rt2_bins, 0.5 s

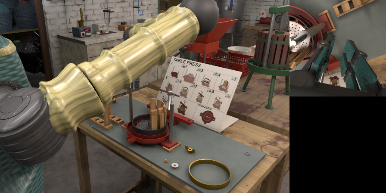R 764 5 203, -1 0 -100, 78 62 -1, 23. Base. Camera -211 -692 652, 77 50 -39, 55 -84 0

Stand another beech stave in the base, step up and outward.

0 104 216 125 128 127 170 202 128 128 128
